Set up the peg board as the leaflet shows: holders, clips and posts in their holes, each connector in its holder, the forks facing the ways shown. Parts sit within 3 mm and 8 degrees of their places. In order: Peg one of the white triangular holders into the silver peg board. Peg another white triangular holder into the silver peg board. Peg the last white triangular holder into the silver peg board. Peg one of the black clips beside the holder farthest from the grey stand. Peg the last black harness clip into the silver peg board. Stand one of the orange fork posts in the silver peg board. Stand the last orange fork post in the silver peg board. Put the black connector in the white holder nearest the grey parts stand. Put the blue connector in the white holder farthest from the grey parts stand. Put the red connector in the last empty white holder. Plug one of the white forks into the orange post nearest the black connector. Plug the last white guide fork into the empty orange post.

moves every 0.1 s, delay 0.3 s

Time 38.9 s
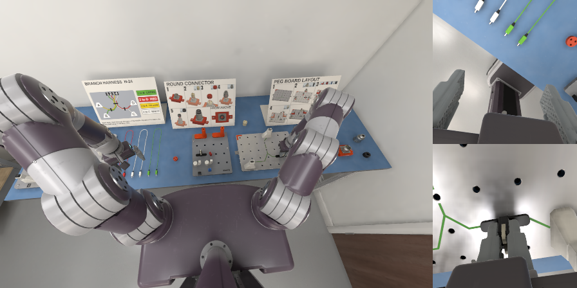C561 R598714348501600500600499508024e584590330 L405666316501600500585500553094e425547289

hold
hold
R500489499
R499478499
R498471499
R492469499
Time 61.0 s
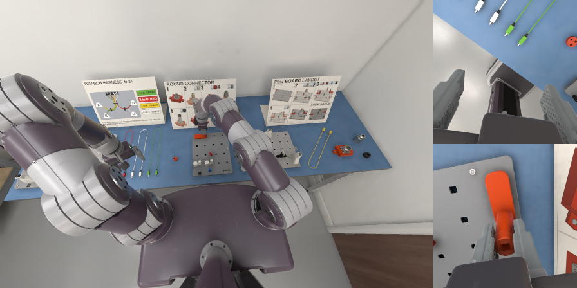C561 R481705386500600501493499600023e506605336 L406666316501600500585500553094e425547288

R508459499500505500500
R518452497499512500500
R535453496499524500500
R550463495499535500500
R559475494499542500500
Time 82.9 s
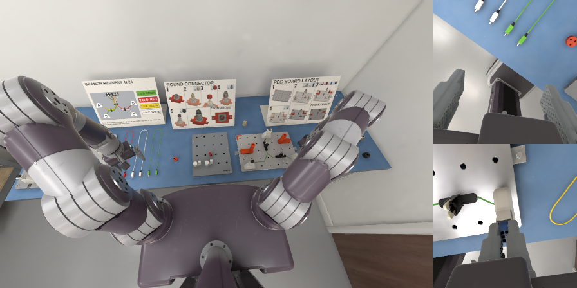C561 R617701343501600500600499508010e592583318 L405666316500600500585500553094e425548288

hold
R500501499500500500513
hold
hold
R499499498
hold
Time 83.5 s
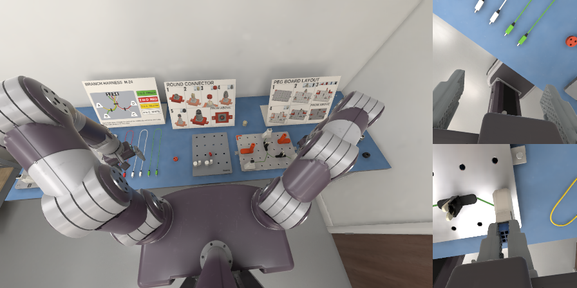C561 R617701344501600500600499508023e592583319 L405666316501600500585500553094e425548288

hold
hold
R498488500
R492478500500499500500
R473476500500497500500
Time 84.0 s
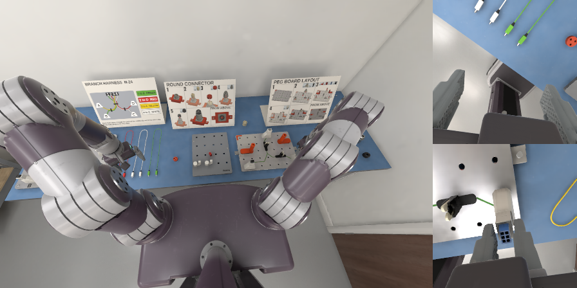C561 R617701343501600500600499508023e592583318 L405666316500600500585500553094e425548288

R453481500500495500500
R440487502500494500500
R436493503500494500500
R434497503500493501500
R435498502500493501503
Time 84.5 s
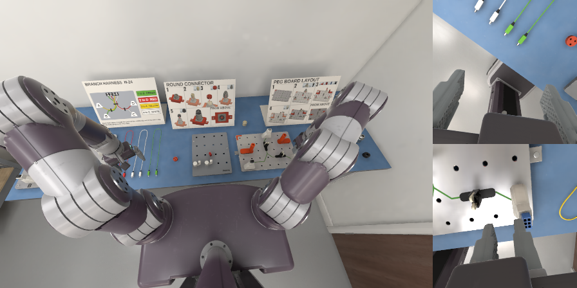C561 R603692344502600501599498513023e580572320 L405666316500600500585500553094e425548289

R435499501500493501500
R435500501500493501500
R435500503500493501500
R435499503500493501500
R434499503500493502500
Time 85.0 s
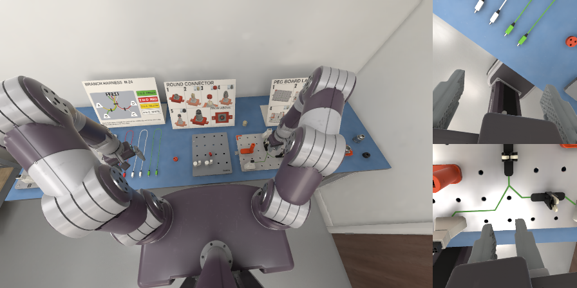C561 R569691347502600501597498525026e558567325 L405666316500600500585500553094e425548288

R434500502500493502500
R436500502500493501500
R436500503500493501500
R436502503500493502500
R438506502500494502500
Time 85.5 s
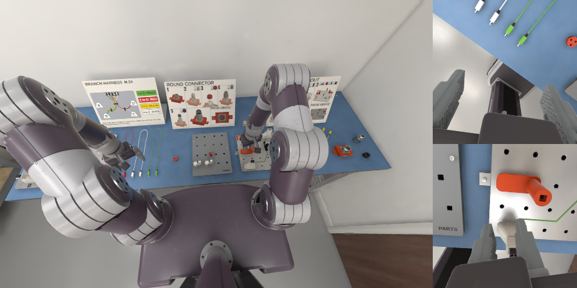C561 R535691349501600501593498537026e533567327 L406666316500600500585500553094e425548288

R442511503500494502500
R447517503500494501500
R456526502500495501500
R466533501501496502500
R481533500
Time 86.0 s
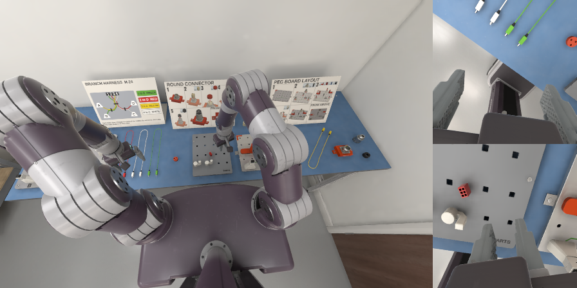C561 R503695352501600501588499547026e512575325 L406666316500600500585500553094e426548288

R492528499
R499516499500500501500
R501505499
hold
hold
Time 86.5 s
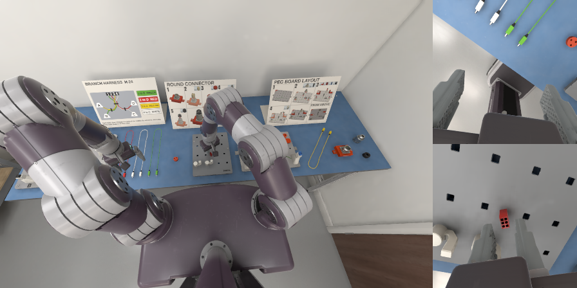C561 R491710352500600501586499551026e505589328 L406666316501600500585500553094e426548288

hold
hold
R502500500
hold
hold
hold
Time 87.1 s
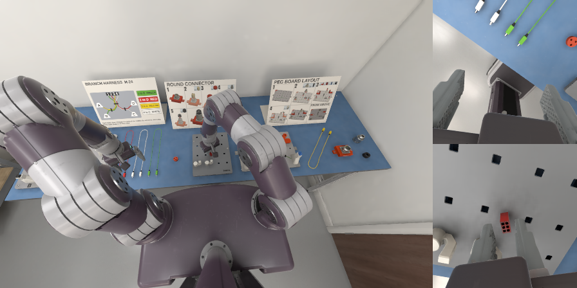C561 R491710352500600501586500551026e505589328 L406666316501600500585500553094e426548288

R501504499
R501509499500499500500
R501511498
R500509499
R500505499
hold
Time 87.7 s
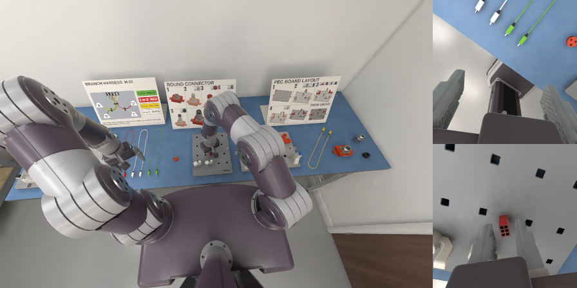C561 R491714352500600500586500552026e504592328 L406666316501600500585500553094e425548288

hold
R501499499501500500474
hold
hold
hold
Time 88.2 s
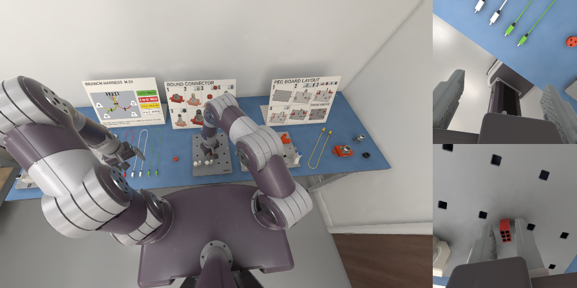C561 R491715352500600501586499552026e504593329 L406666316501600500585500553094e425548288

hold
hold
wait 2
R502487500
R504472500500499500500
R511458503500496500500
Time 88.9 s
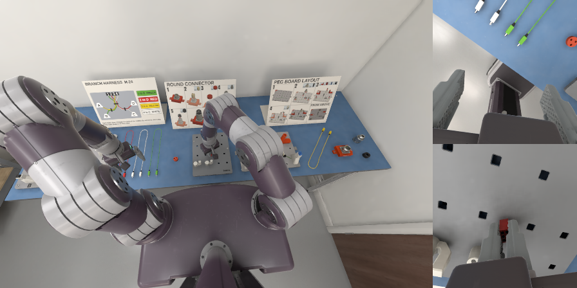C561 R491715352500600501586499552010e504593328 L406666316501600500585500553094e425548288

R521452507499493500500
R536456512499489500500
R548466517499484500500
R556478520500481499500
R559487521500480499500
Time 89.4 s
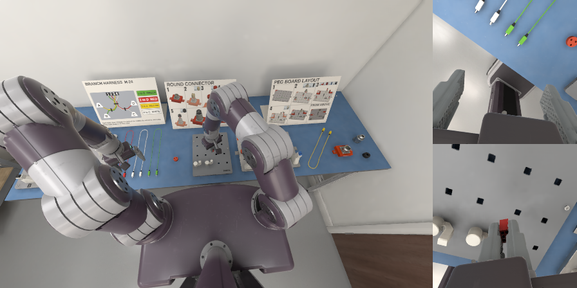C561 R497697355499600502581500558010e513575326 L406666316501600500585500553094e426548288

R560494521500480499500
R560498521500480499500
R561499522500480499500
R561499522501479499500
R560500521501479499500
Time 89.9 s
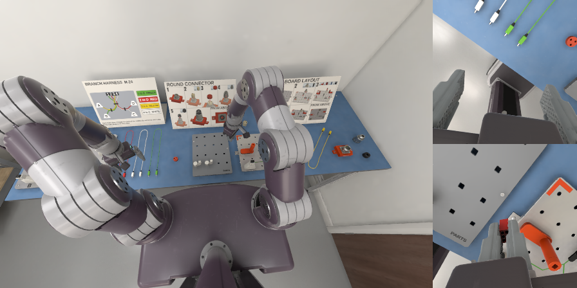C561 R526689365499600500557500582010e534571331 L406666316501600500585500553094e425548288

R560500521501480499500
R558501520501481499500
R556502520501481499500
R554505519500481499500
R550507518500483499500
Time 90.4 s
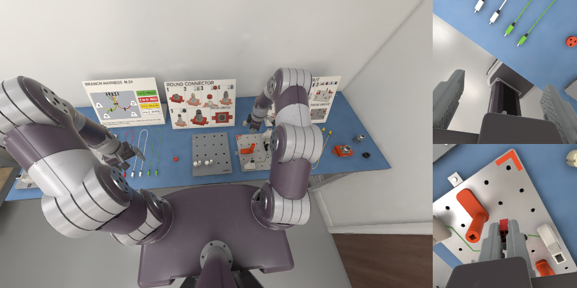C561 R557689376499600500523500597010e553577334 L405666316501600500585500553094e425548288

R537511513501488499500
R524513508501492499500
R511509503501496499500
hold
hold
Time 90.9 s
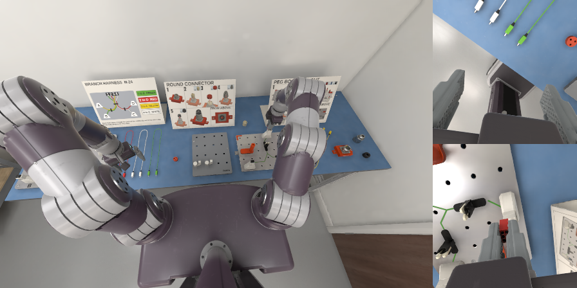C561 R581693384499600500495500600010e565588337 L405666316501600500585500553094e425548288

hold
hold
hold
R500502499
R500505499
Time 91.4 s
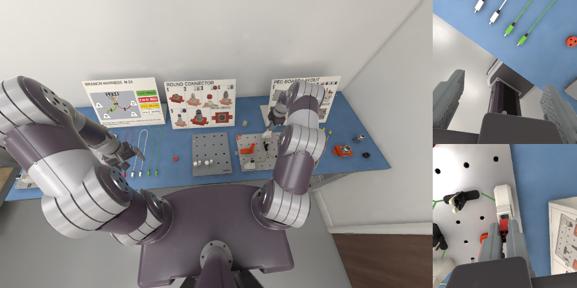C561 R583695385500600500493500600010e566589337 L405666316501600500585500553094e425548288

R500508499
R500509499
R500510499
R500509500501500499500
R500506499
hold
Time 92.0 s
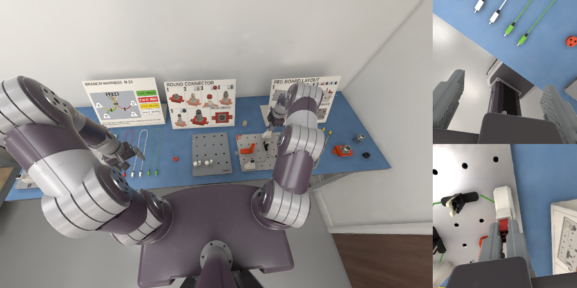C561 R583699385500600500493500600010e566593338 L405666316501600500585500553094e425548288

hold
hold
R500502499499500500513
hold
hold
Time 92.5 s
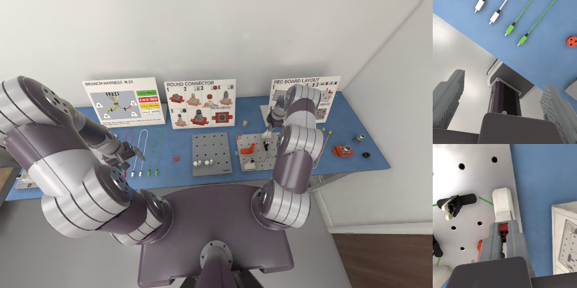C561 R583700385501600501493499600010e566594339 L406666316501600500585500553094e425548288

hold
hold
hold
hold
hold
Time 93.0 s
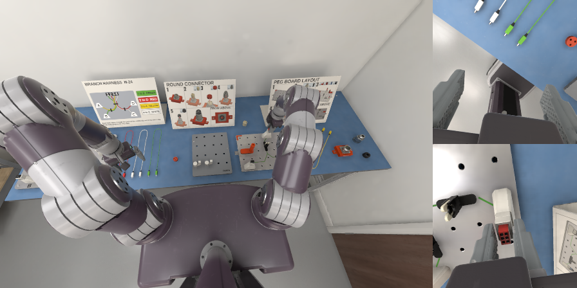C561 R583701385501600500492500600023e566594338 L405666316500600500585500553094e425548288

R498487498
R492476495501500500503
R473476487
R454482478500500500503
R442488473
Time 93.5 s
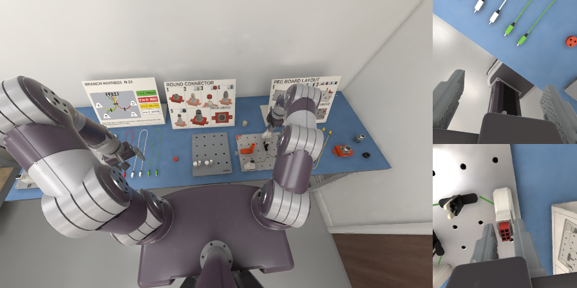C561 R581697384501600501493499600024e565589337 L405666315500600500585500553094e425548288

R438493471
R438497471
R437499470499500501504
R438499471
R438499471
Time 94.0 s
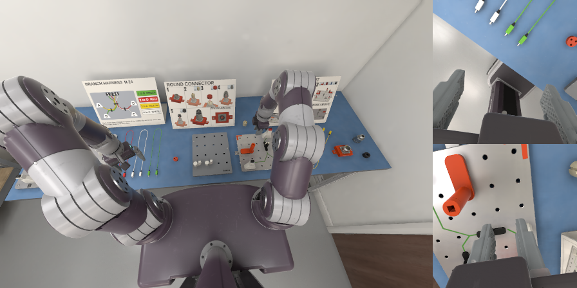C561 R552691372502600502493498600027e548575333 L406666316501600500585500553094e425548288

R437500471e457493492 Le500500499
R438500471499500501504
R438500471
R439500471
R439500472
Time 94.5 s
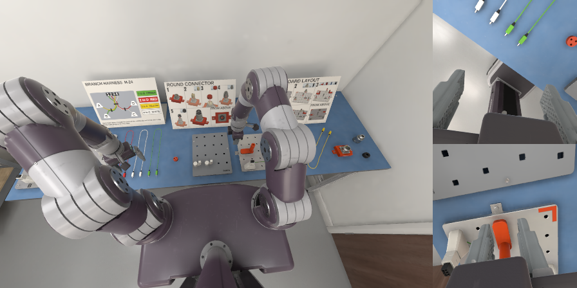C561 R519692358501600501493499600035e525571328 L406667316501600500585500553094e425549288

R440502472500500501503
R443506473
R445511474
R451519477
R459526481
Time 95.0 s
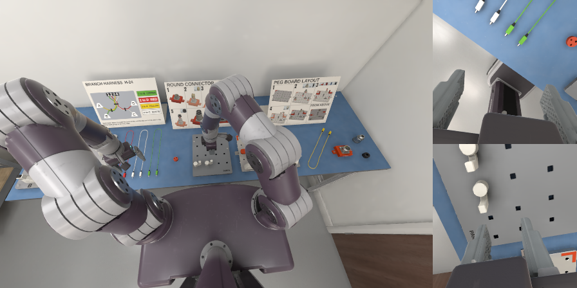C561 R487693345502600502493499600038e504572319 L406667316501600500585500553094e426548288

R475529488
R488527493
R497517497
hold
hold
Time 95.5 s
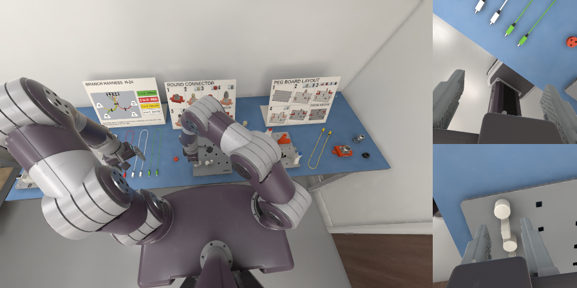C561 R470705337501600501493499600038e491585315 L406667316501600500585500553094e426548288

hold
R500507499500499501500
R500514499
R501518499
R501517499
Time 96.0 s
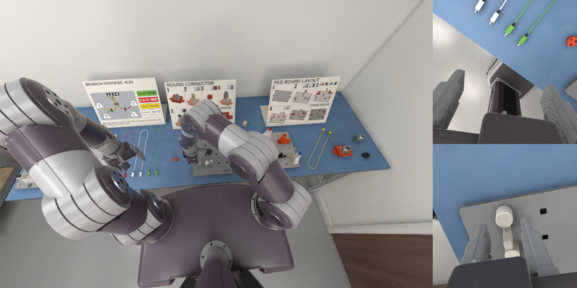C561 R469708337500600501493499600038e490588315 L406667316501600500585500553094e426548288

R501517499
R501515499
R501509499
hold
hold
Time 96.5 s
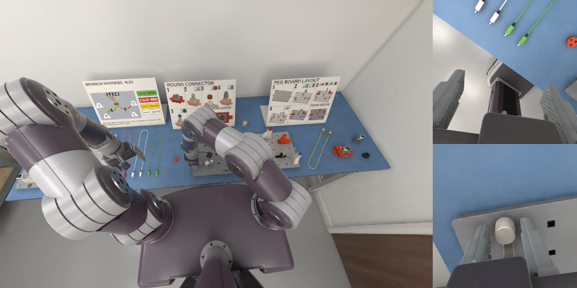C561 R469718337500600501492499600038e489596317 L406667316501600500585500553094e426548288

R501499499500500500462
hold
hold
hold
hold
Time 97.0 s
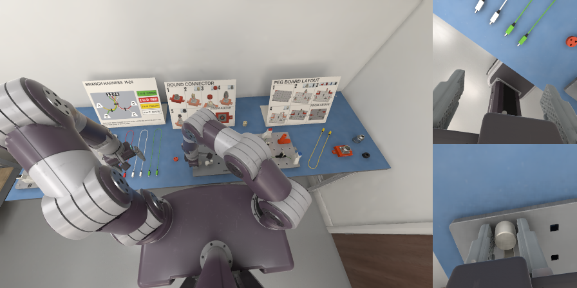C561 R469719337500600501492499600023e488597317 L406667316501600500585500553094e426548288

hold
R501488500
R501476500
R504463500500501500500
R508455500500504500500
R519450504499510500500
R532453507499517499500
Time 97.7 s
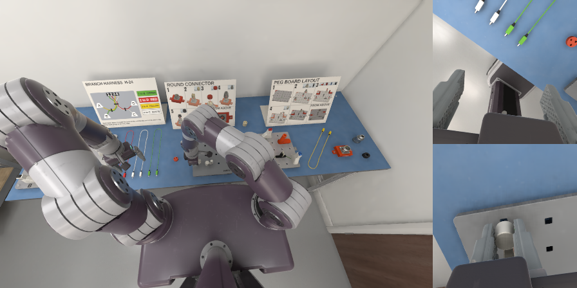C561 R469710337499600501493499600023e490589316 L406667316501600500585500553094e426548288

R545461511499524499500
R553473513500528499500
R558484515500530499500
R559491515500531499500
R560496515500532499500
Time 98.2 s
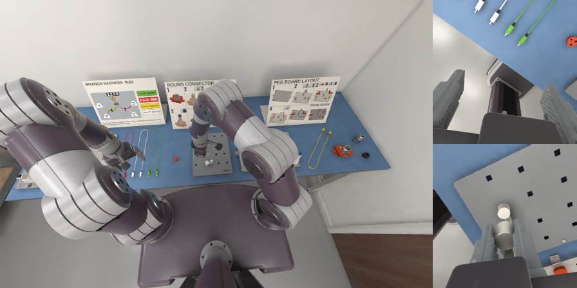C561 R487688342499600501526499596023e505568316 L406667316501600500585500553094e426549288

R562498515500533499500
R561499515500533499500
R561500515500532499500
R559501515500531499500
R557502514500530499500
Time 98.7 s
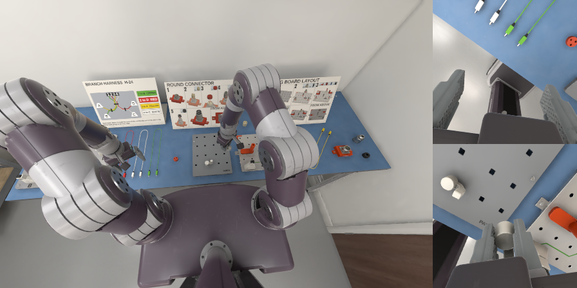C561 R518686349499600501575500566023e526564323 L406667316501600500585500553094e425549288

R554505513500529499500
R549507512500526499500
R537510510501520499500
R523513505501512499500
R511509502500506499500
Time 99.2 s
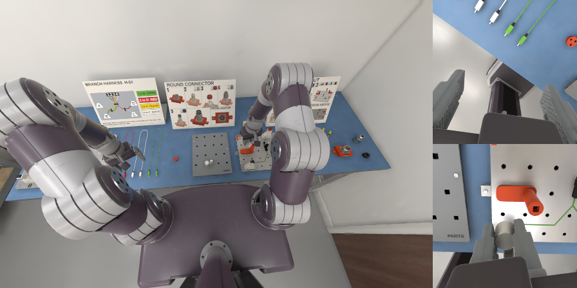C561 R547688357499600500598501519023e545567327 L405667316501600500585500553094e425548288

hold
hold
hold
hold
hold
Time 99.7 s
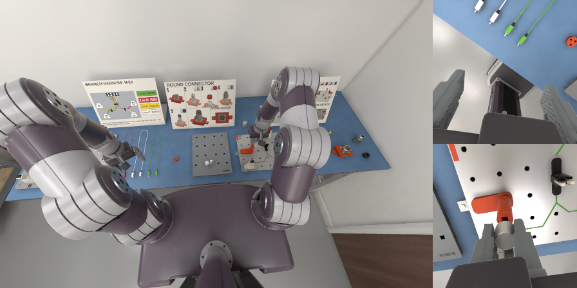C561 R553692358500600500600500508023e549571329 L406667316501600500585500553094e425548288

R501505499
R501510499
R501510500
R500508500501500499500
R500508499
R500508499
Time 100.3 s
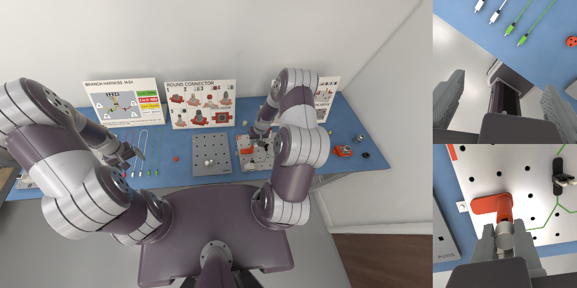C561 R553695358500600500600500508023e549574331 L405667316501600500585500553094e425548288

hold
hold
hold
R501501499500500500513
hold
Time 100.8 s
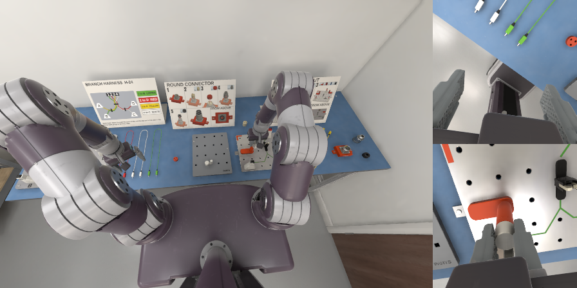C561 R553698359501600501600499508023e549576332 L406667316501600500585500553094e425549288

R500501499
hold
hold
hold
hold
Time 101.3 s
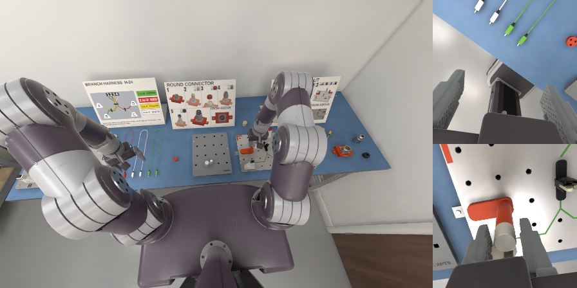C561 R553699358501600501600499508036e549576332 L405667316501600500585500553094e425548288

R501488499
R499476499500499500500
R493465497500495500500
R483460494500489500500
R465467488499477500500
R448480482499465500503
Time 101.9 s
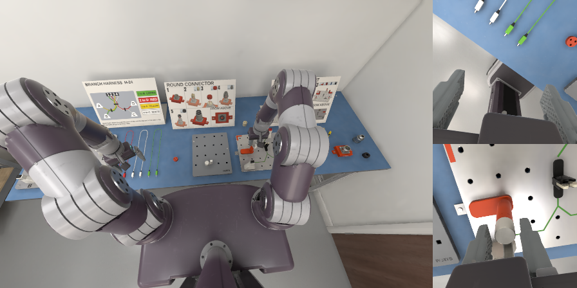C561 R552692358501600501600499509036e548569328 L405667316501600500585500553094e425548288

R439492479499459501500
R437498479499457501500
R437500479499457501500
R439502478499458501500
R441508479500460501500
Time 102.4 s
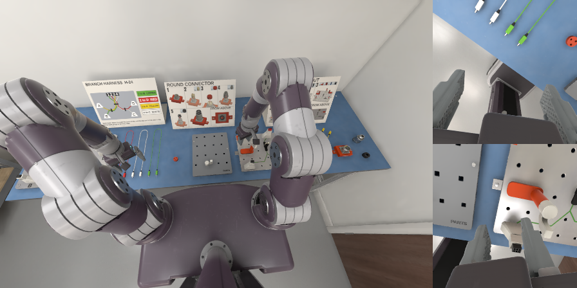C561 R529680351501600501581499559039e531560320 L406667316501600500585500553094e425549288

R445514480500462501500
R451522483499466501500
R458530485499472501500
R469539489500479502500
R481542493500486502500
